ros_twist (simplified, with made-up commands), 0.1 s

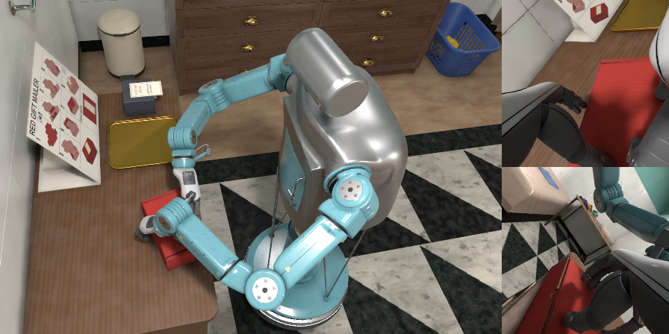R 463 51 99, 18 26 -95, -11 96 24, 58, tips 15 10 124, 21 83 126, 4 83 125. L 541 102 73, -25 -2 -97, -87 45 22, 88, tips 15 4 124, 21 -99 126, 4 -98 125. Base. Camera 534 763 1234, -20 -59 -78, -97 22 8

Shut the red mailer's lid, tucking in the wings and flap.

right_twist: {linear: {x: -0.005, y: 0.005, z: -0.039}, angular: {x: 0.00, y: 0.00, z: 0.00}}
right_gripper: {position: 0.058}
right_thumb: {thumb_x: 0.000, thumb_y: 0.000, thumb_z: 0.000}
right_index: {index_x: 0.000, index_y: 0.000, index_z: 0.000}
right_middle: {middle_x: 0.000, middle_y: 0.000, middle_z: 0.000}
left_twist: {linear: {x: 0.000, y: 0.000, z: 0.000}, angular: {x: 0.00, y: 0.00, z: 0.00}}
left_gripper: {position: 0.087}
left_thumb: {thumb_x: 0.000, thumb_y: 0.000, thumb_z: 0.000}
left_index: {index_x: 0.000, index_y: 0.000, index_z: 0.000}
left_middle: {middle_x: 0.000, middle_y: 0.000, middle_z: 0.000}
cmd_vel: {linear: {x: 0.000, y: 0.000}, angular: {z: 0.00}}
